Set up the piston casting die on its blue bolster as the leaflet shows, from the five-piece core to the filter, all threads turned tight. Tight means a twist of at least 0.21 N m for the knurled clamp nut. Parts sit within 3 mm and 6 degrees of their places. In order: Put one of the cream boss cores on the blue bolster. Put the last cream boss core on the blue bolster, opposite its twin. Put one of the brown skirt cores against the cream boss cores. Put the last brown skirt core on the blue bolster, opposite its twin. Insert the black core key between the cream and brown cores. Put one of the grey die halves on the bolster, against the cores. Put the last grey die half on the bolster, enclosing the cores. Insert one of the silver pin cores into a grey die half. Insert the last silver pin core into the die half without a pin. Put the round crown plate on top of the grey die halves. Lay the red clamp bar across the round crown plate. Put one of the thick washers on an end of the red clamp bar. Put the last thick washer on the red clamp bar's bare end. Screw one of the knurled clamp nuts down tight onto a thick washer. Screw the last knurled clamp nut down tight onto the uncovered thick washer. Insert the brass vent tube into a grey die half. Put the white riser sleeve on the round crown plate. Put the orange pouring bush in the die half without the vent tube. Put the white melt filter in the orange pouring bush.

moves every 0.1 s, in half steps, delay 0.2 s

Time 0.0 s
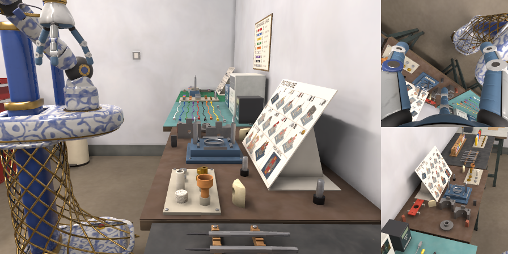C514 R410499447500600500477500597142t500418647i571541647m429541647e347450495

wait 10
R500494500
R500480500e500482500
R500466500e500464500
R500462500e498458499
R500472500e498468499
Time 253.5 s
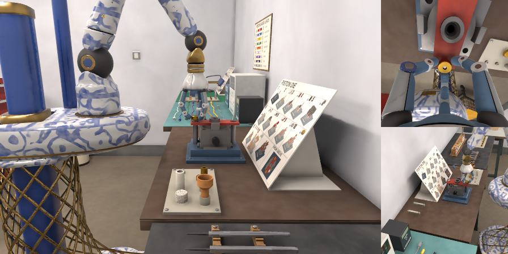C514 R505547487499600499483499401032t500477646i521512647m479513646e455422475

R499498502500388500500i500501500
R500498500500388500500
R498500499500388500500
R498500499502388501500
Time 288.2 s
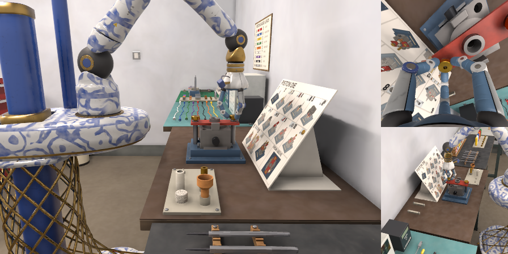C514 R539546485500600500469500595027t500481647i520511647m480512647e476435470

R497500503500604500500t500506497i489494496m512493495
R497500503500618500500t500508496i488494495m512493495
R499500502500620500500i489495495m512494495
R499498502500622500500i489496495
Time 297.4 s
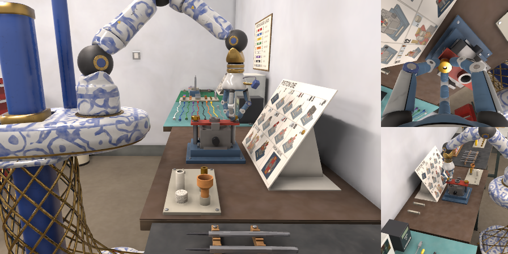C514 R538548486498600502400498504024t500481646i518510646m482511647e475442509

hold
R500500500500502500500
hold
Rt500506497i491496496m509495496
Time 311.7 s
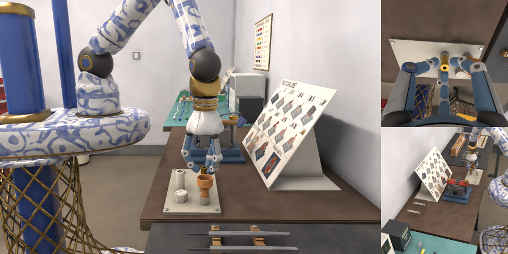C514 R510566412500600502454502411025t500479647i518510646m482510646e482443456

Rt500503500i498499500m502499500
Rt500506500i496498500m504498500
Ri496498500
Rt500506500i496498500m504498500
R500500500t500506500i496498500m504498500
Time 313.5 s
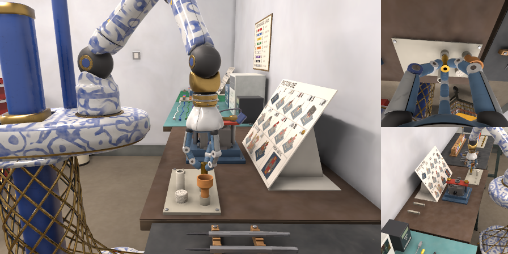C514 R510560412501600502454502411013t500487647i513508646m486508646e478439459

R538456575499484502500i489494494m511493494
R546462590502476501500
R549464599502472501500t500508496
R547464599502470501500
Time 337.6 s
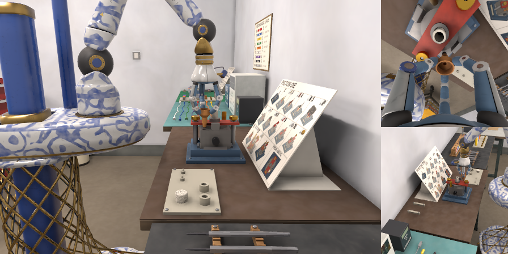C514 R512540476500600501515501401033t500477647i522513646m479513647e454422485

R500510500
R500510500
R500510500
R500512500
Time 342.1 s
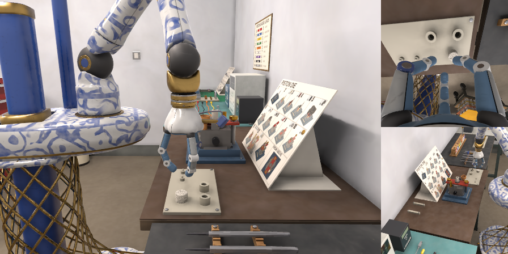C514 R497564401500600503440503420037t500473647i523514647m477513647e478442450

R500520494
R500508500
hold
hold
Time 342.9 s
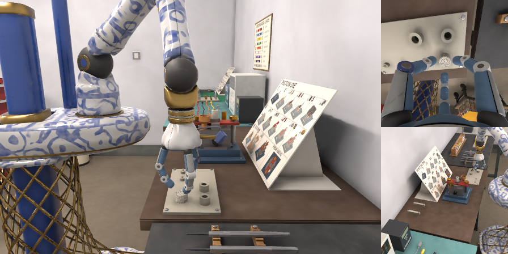C514 R496572399500600502439502421037t500473647i523514647m477513647e480446446

R499516502
hold
hold
R500500500t500503500i498498500m503499500
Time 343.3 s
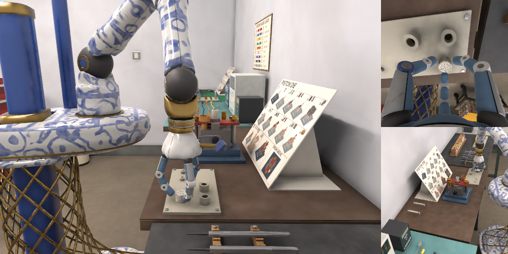C514 R496575399500600502439502421037t500473647i523514647m477513647e481448445

Rt500505500i496497500m505497500
Rt500505500i496497500
Rt500505500i495497500m505497500
Rt500505500i495497500m505497500
Rt500501499i498499499m502499499
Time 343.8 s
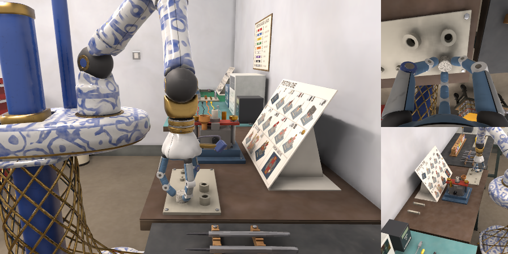C514 R496575399500600502439502421027t500479647i519511647m482510647e481448445

Rt500504498i494497497m506497497
Rt500507497i490495495m510495495
Rt500509496i488494494m512493494
hold
hold
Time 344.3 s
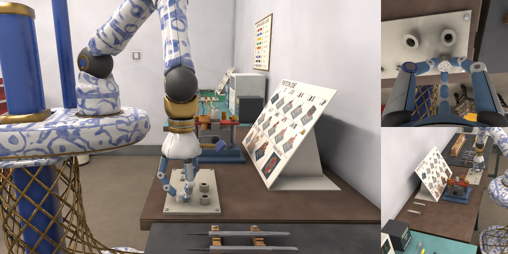C514 R496575399500600502439502421025t500480646i518511647m483510647e481448445

R500480500
R502458504i490493495
R505442525501496498500
R511438549500490500500
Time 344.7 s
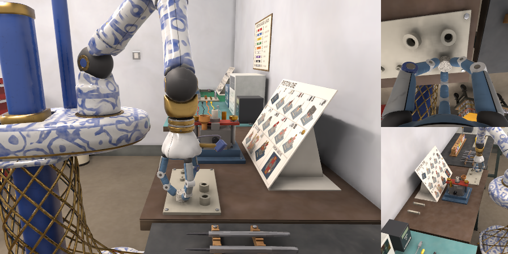C514 R496573399500600502439502421024t500480646i518511646m483510647e480446447

R515440574502482501500
R521444595502474501500
R523448605502468501500
R522450606502464501500
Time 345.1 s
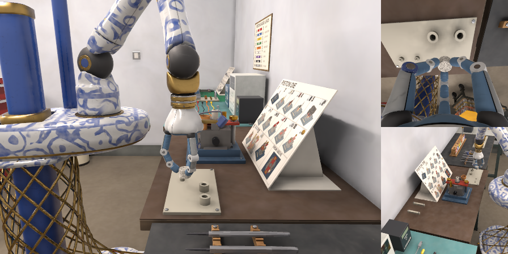C514 R499560410501600502447502415024t500480646i518510646m483510646e474435459

R523450605502464501500
R523450605502464501500
R523448605502464501500
R523448605502464501500
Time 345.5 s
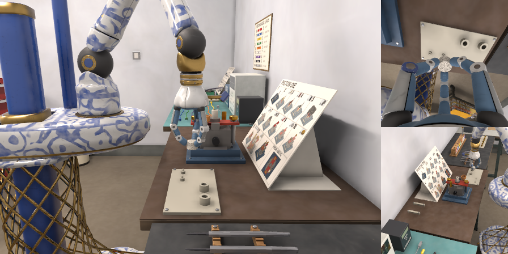C514 R503549432500600502470502404024t500480646i518510646m483510646e464427473

R523448605502464501500
R523450605502464501500
R523452602500468500500
R521456595500472500500
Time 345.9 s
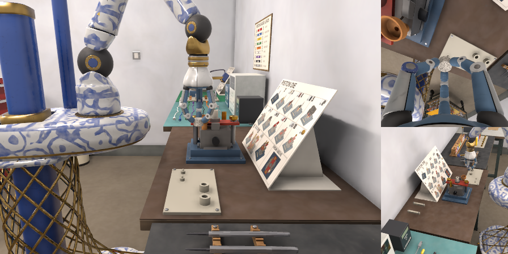C514 R507538454499600501497501400024t500480646i518510646m483510646e452421480

R515474580502482501500
R513498561502490501500
R508522536
R502536515
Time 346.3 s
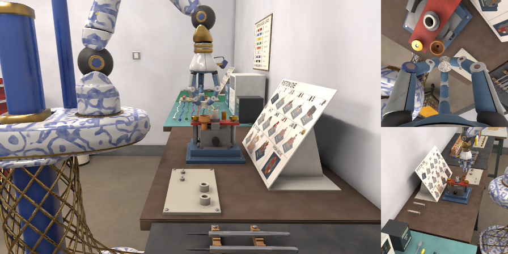C514 R511531472499600500514500401024t500480646i518510646m483510646e448420483

R500526503
hold
R500500500
hold
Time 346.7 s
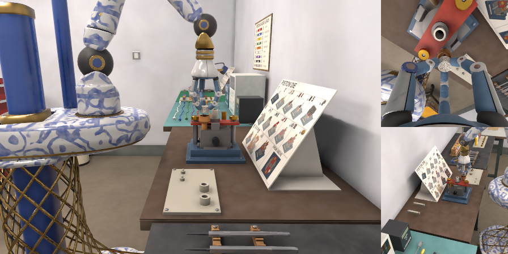C514 R512537475498600501515501401024t500480646i518510646m483510646e452422485

hold
R500502500m512495494
R500506500499500502500
R500510500
R500510500
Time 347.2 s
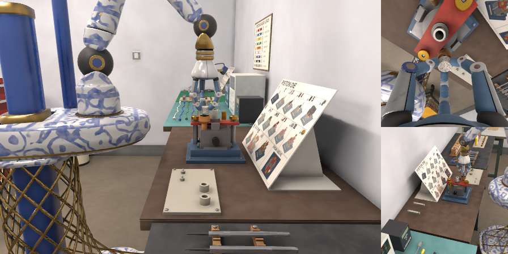C514 R512537475499600501515501401024t500480646i519510646m483510646e452422485

R500510500
R500510500
R500510500
R500510500
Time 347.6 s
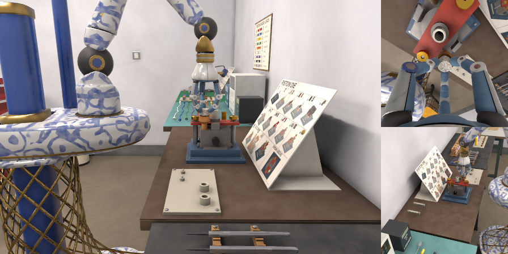C514 R512539476498600500515501401024t500480646i519510646m483510646e454423486

R500510500
R500510500i489495495m510494495
hold
hold
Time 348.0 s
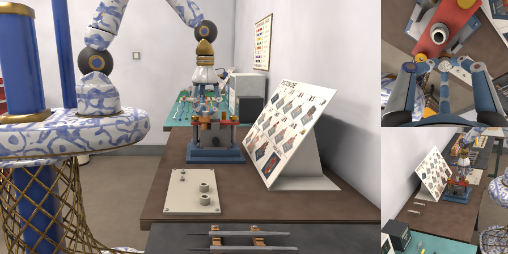C514 R512541476498600500515501401024t500480646i519510646m483510646e456423486

R500500500
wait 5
Rt500504499i494497498m506497498
Rt500501500i499500500m501500500
Rt500499500i501500500m499500500
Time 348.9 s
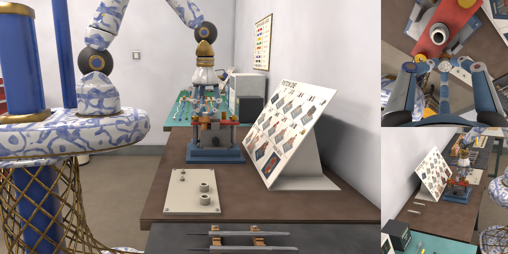C514 R512542475498600500515501401024t500480646i519510646m483510646e456423486

Rt500499500i501501500m499501500
Rt500498499i501501499m498501499
Rt500497500i502501500m498501500
Rt500496500i503502500m497502500
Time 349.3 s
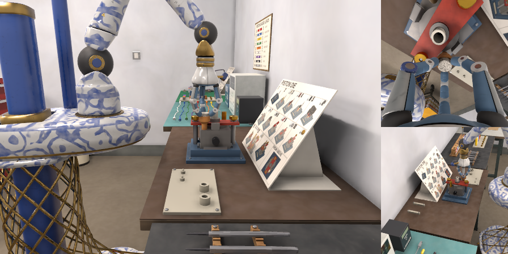C514 R512542476498600500515501401029t500478646i520511647m481511646e456423486

Rm497502500
Rt500498500m497502500
Rt500499500
Rt500499500
hold
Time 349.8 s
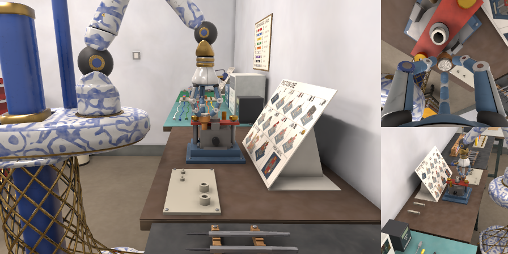C514 R512542475498600500515501401037t500474646i523513647m477513646e456423486

hold
R500482500t500495500i504503500m495503500
R500464500t500489500i509506500m490505500
R496440499t500486500i512507500m488507500
R490424499t500490500
R479418500
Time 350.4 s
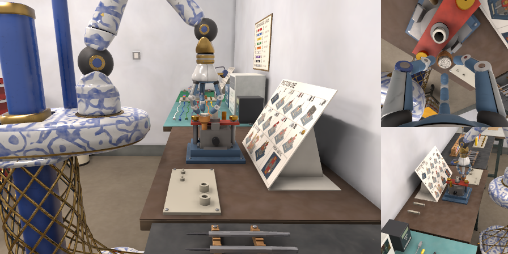C514 R512537476498600500515501401051t500466647i529517647m471517646e451421484

R469424502
R467440501
R474460499
R487480499
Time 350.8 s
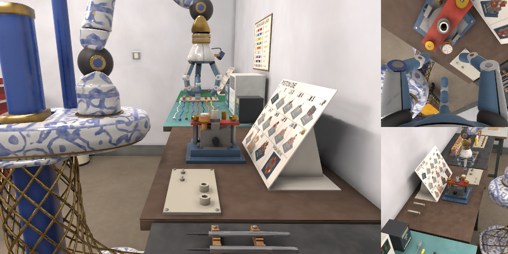C514 R507521475499600500515500401066t500459647i536521647m464521646e436417479

R496494502
hold
hold
hold
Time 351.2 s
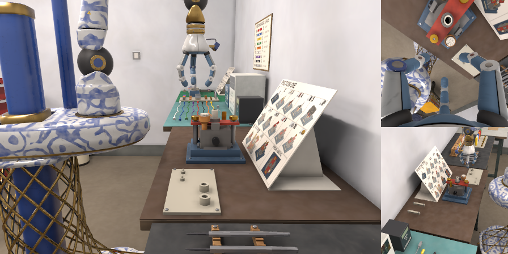C514 R504517475498600500515500401067t500459647i536521647m464521646e434417478

hold
hold
hold
hold
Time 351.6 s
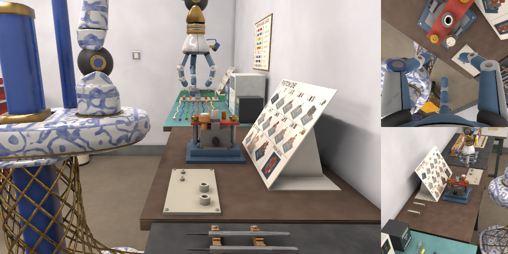C514 R504517475498600500515500401067t500459647i536521647m464521646e434417478

hold
hold
hold
hold
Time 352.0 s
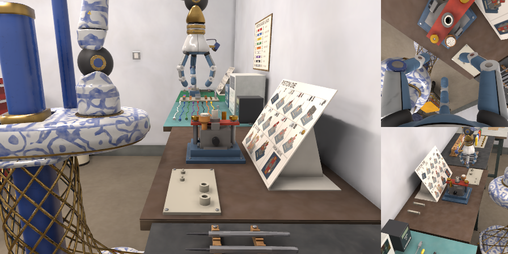C514 R504517475498600500515500401067t500459647i536521647m464521646e434417478

done
